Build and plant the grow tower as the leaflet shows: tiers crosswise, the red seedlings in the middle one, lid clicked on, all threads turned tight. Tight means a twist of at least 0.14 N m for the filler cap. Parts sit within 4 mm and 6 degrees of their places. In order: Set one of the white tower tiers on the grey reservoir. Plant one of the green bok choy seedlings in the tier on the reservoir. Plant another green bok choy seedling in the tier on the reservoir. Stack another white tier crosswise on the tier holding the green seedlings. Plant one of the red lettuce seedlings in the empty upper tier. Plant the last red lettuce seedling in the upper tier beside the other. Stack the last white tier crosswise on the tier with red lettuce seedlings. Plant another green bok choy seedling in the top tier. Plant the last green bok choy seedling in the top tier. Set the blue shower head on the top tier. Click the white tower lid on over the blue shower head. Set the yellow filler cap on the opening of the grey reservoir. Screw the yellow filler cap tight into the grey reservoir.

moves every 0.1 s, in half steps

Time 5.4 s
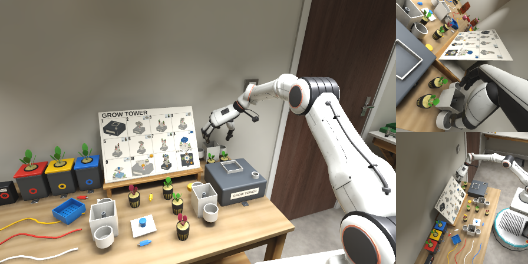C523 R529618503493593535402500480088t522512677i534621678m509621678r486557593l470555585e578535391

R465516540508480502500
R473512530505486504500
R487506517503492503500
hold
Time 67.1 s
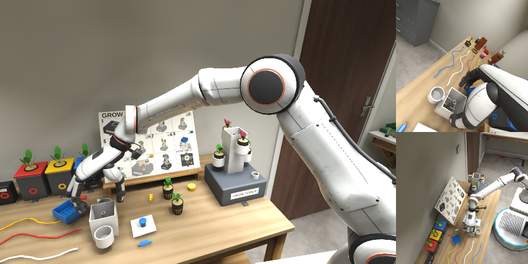C523 R426622384501600500406501465087t521512677i534621678m509621678r486557594l470556585e536517349

hold
R500500500
R502516501
R501532502499500502500
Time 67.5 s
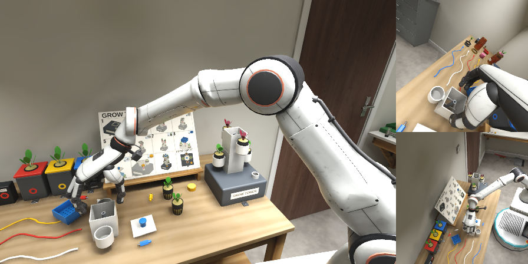C523 R426624384500600500406500465087t521512677i534621678m509621678r486557594l470556585e536518349

R501538502
R502536501
R502530499
R502520499
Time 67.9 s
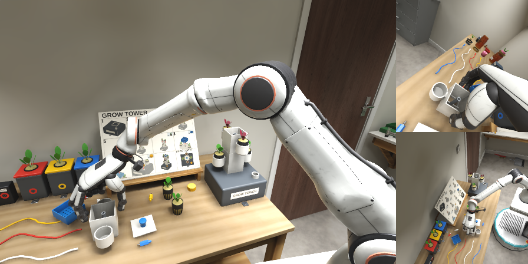C523 R426632385500600500406500465087t521512677i534621678m509621678r486557594l470556585e533521351

R502510499
hold
hold
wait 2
Rt500503500i499498499m500497500
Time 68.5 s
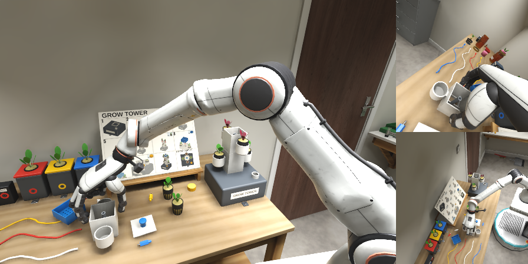C523 R426633385500600500406500465087t521512677i534621678m509621678r486557594l470556585e533521351

Rt500508500i499493499m500492500
Rt500512500i500488500m500488500
Rt500511500i500489500m500489500
Rt500503500i500500501m499500500
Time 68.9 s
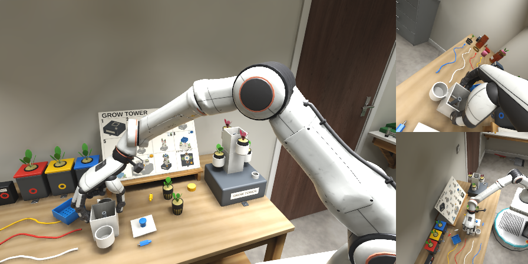C523 R426633385499600500406499465072t521518677i534612678m509612678r486557594l470556585e533521351

Rt501513499i499498500m499497499r500501497l500500497
Rt502523497i499492499m499492498r500500496l500500496
Rt502524496i499490498m500490497r500500496l501500496
R502494499t501526496i499485498m500486497r500500496l501501496
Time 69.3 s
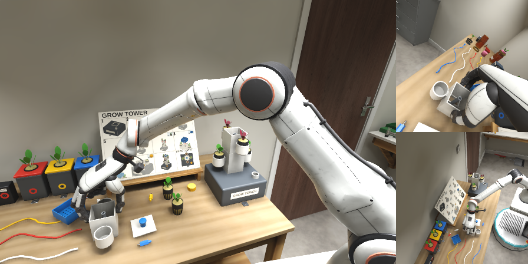C523 R426633385500600500406500465070t522521677i533613678m509613678r486557589l470556580e533521351

R502476499m500485497r499500496
R504450501r499501496l500501497
R512424508500506500500m500486497r500501496l500501497
R524412519500514500500
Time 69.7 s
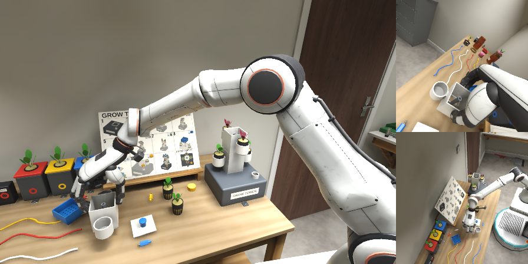C523 R427622386499600500405499468070t521521677i533612678m509612678r486558584l470558576e536518350

R540410533500520500500r500501496l500501497
R554416545500524500500
R567426557500528500500
R571436562501530498500r499502498l500501498
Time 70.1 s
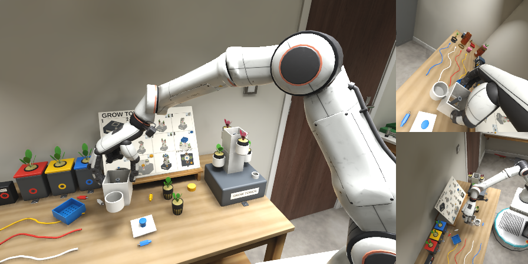C523 R439605397498600500401499487070t521521677i533612678m509612678r486558581l469559573e548508346

R575446566501530498500
R574450567501532498500
R577450570501534498500
R578450569501534498500
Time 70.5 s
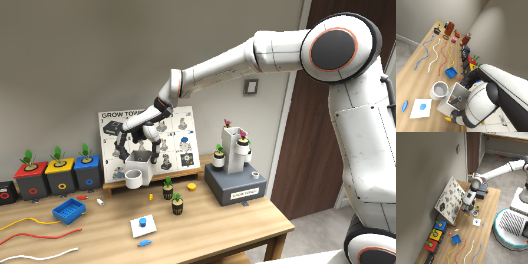C523 R455594411499600500401499511070t521521677i533612678m509612678r486560579l469559572e559502344

R578450567501536498500
R579450565501536498500
R582450563501536498500
R585450560501538498500
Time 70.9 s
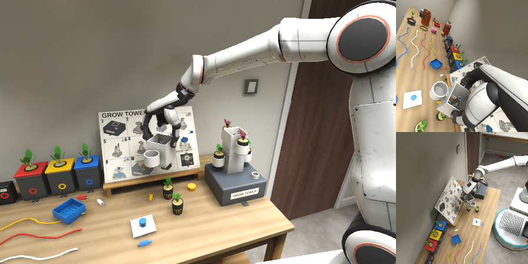C523 R472584425499600500407499538070t521521677i533612678m509612678r486560579l469559572e568498340

R586448556501538498500
R589446553501536498500
R590448547501536496500
R594448542501536496500
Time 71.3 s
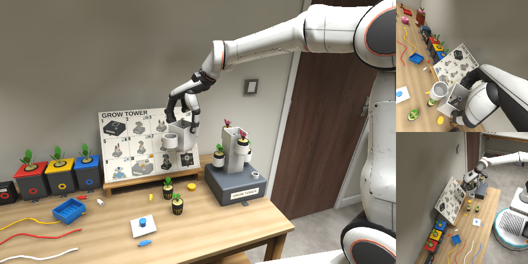C523 R491573437499600500421499562070t521521677i533612678m509612678r486560579l469559572e576496335

R593448538502536499500
R596446534501536498500
R599446531501534498500
R597448530501532496500
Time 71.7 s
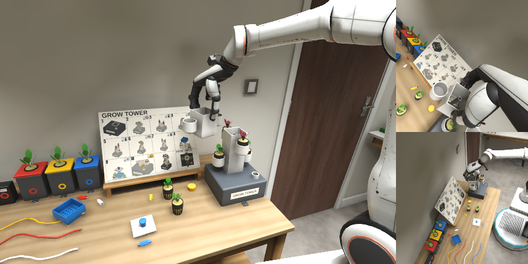C523 R511562444498600500440499580070t521521677i533612678m509612678r486560579l469559572e582494328

R597448530501532496500
R599450533501530498500
R599458531499528498500
R597468530499526496500
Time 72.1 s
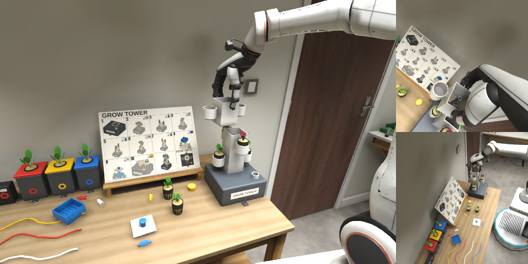C523 R532553451499600500459500591070t521521677i533612678m509612678r486560579l469559572e585493325

R582496526501520496500
R563522520501514498500
R536542513
R513542504501502498500
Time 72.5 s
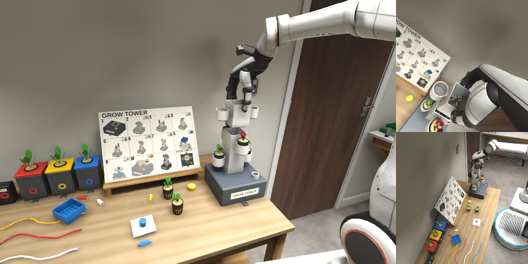C523 R543559455499600500467500595070t521521677i533612678m509612678r486560579l469559572e586493325

R501526498
hold
R501498498
hold
hold
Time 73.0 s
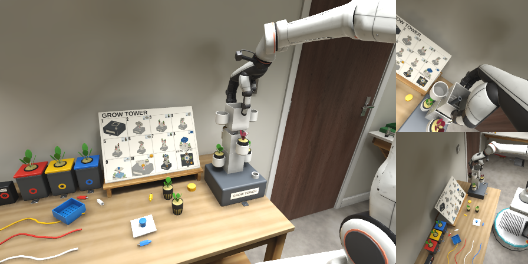C523 R543561455500600500468500595070t521521677i533612678m509612678r486560579l469559572e586493325

hold
hold
R501498496
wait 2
R502496499
hold
R502500499
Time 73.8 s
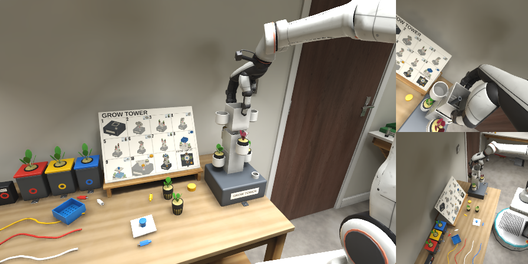C523 R543561454500600500467500595070t521521677i533612678m509612678r486560579l469559572e586493324

R502506499
R502508499
R502508499501498498500
R502508499
